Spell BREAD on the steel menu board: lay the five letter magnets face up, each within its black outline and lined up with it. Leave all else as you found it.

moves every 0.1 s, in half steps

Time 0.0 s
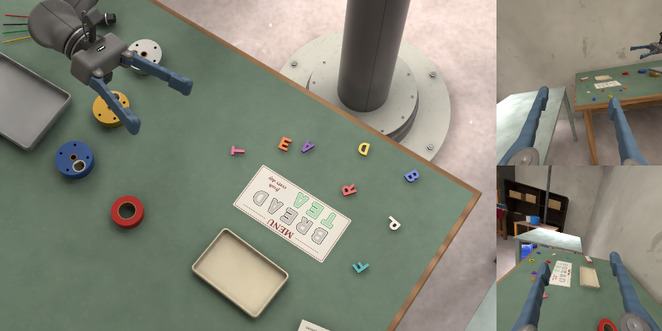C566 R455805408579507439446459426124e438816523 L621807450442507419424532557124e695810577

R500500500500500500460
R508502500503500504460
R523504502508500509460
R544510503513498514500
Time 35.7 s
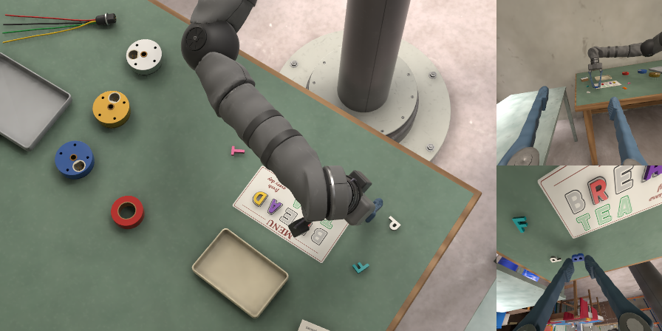C566 R543850385537588530437500578023e474797434 L621807450442507419424532557124e695809577

R472500473500552500500e466530533
R472500473500552500500
R472502475500552500500
R470502473500552500500
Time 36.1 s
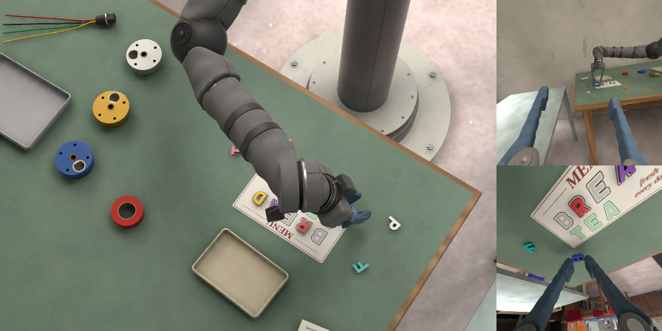C566 R538850380544588518463500593023e468802440 L621807450442507419424532557124e695809577

R470500473500552500500
R470500473500552500500
R472500475500550500500
R471500475500550500500
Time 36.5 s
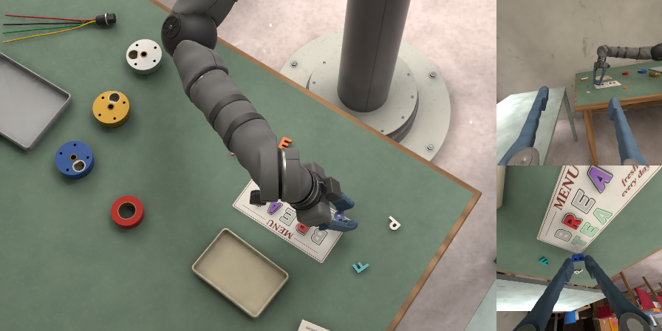C566 R533850376547588505491499600023e464806445 L621807450442507419424532557124e695809577

R470500473498552500500
R470500473498552500500
R472502475500552500500
R472504475500552500500
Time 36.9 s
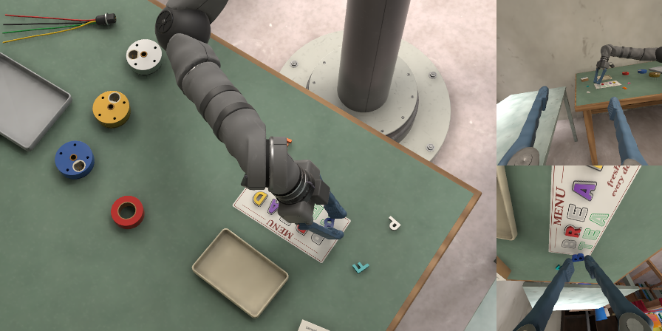C566 R528850372546588490521500598023e460809450 L621807450442507419424532557124e695810577

R475510477500552500500e498530529
R478518480500550500500
R483520485500546500500e497524525
R485516489500540500500e490510520
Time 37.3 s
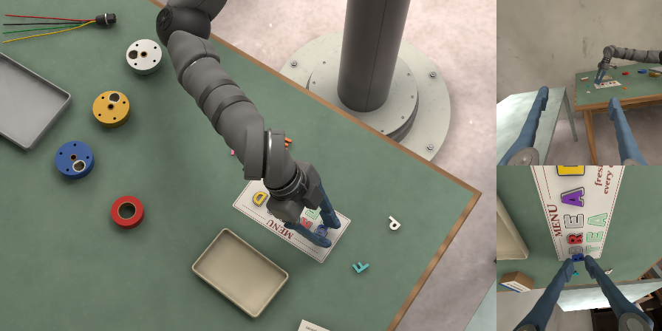C566 R525853369542588478547499588023e460814455 L621807450442507419424532557124e695810577

R493510493500528500500e488502513
R497506496498516500500
R498504498500508500500
hold
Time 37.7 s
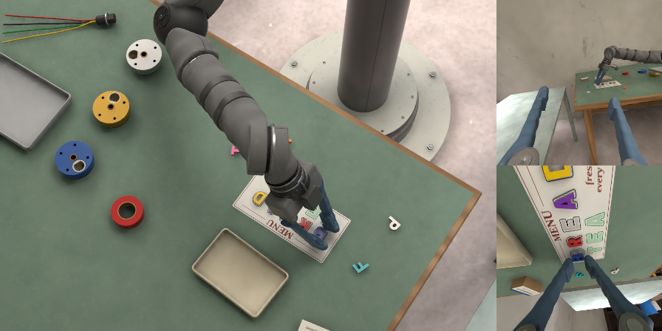C566 R524854368539588474556500583023e458814456 L621807450442507419424532557124e695810577

hold
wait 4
R500504500
R500510500
R500514500
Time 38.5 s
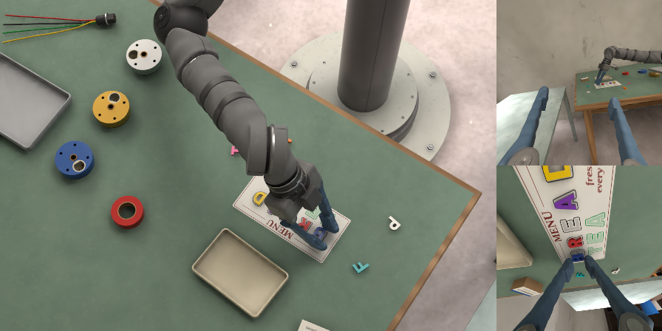C566 R524855368539588474556500583023e458814456 L621807450442507419424532557124e695810577

R500514500
hold
R500506500500500500510
R500502500500500500507
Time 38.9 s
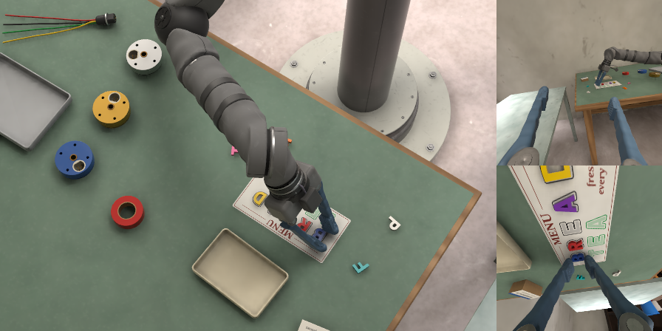C566 R524856368539588474556499583023e459815457 L621807450442507419424532557124e695810577

hold
hold
hold
hold
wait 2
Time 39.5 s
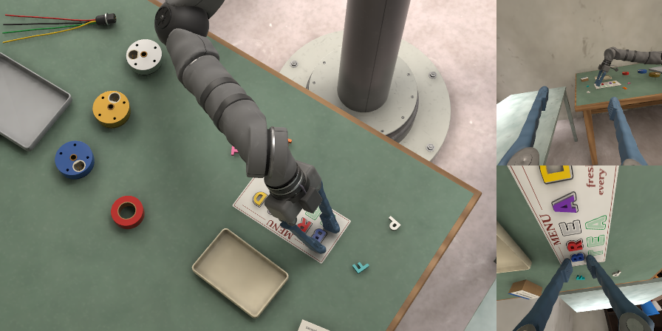C566 R524856368539588474556499583030e459815457 L621807450442507419424532557124e695810577

R500488500
R499476504
R494464520500498502500
R486460544500496502505
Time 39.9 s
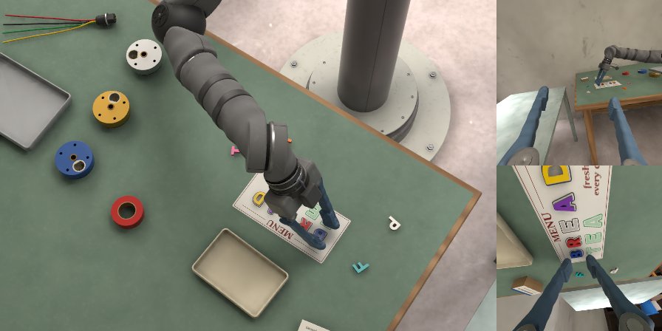C566 R523853370539588474556500583030e458814457 L621807450442507419424532557124e695810577

R476460574500492502500
R467466600500490502500
R462476616502488502500
R459488622502488502500
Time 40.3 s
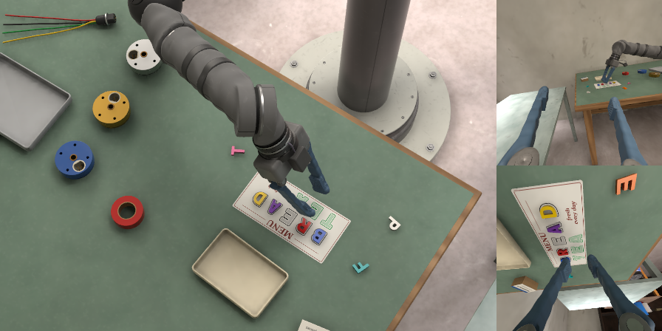C566 R518847386539589476551501586035e447810465 L621807450442507419424532557124e696809577

R457498619502488502500e431482592
R457506611502488502500
R460516606502488502500
R467522600502488502500
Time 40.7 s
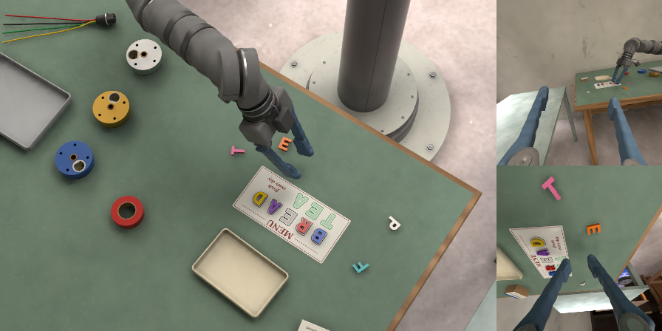C566 R512848404540589479546501589035e437808480 L621807450442507419424532557124e696809577

R477522586502490502500
R484518564502492500500
R492512540502494500500
hold
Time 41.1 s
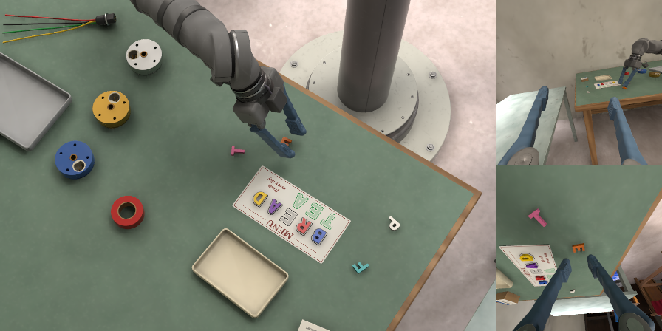C566 R509851414541589481542500591035e433808492 L621807450442507419424532557124e696809577

R498502509
hold
hold
hold
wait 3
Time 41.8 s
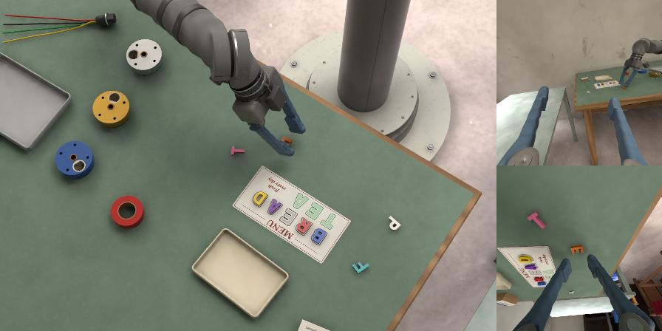C566 R509851415541589482541500591035e433808492 L621807450442507419424532557124e695810577

R500514500
R500526500
R500534500
R498530500
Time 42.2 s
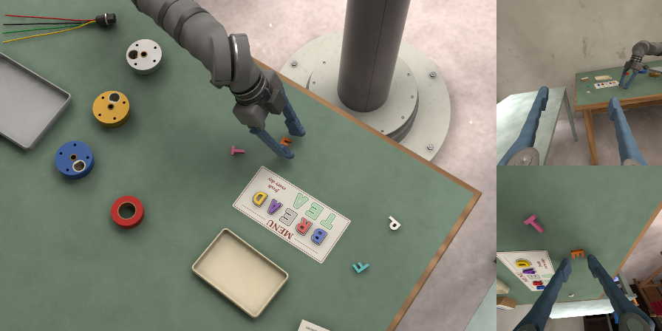C566 R509855415541589482541500591035e433809493 L621807450442507419424532557124e695810577

R500520500
R500512500
hold
hold
R500504500500500502490
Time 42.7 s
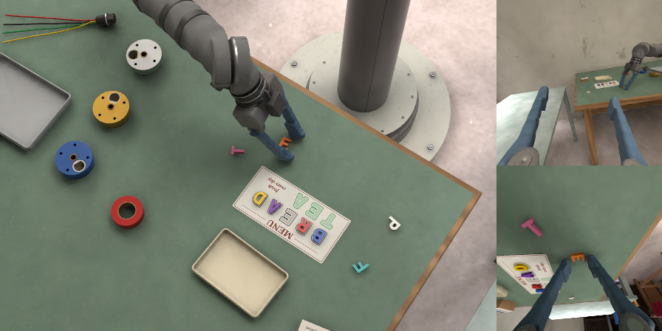C566 R509857415541589482541500591035e434810494 L621807450442507419424532557124e695810577

R500504500500500502490
R500504500500500500490
hold
R500502500500500500494
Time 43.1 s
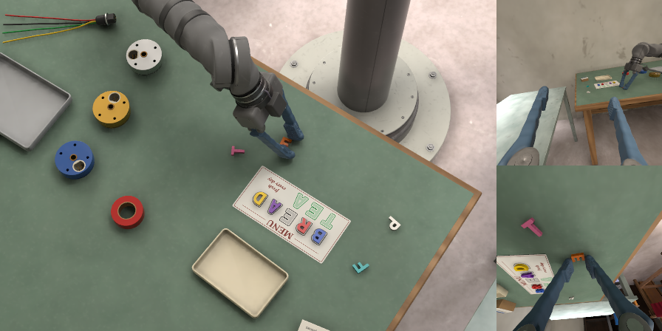C566 R509857415541589482541500591025e434810494 L621807450442507419424532557124e695810577

hold
R500502500500500500493
hold
hold
hold
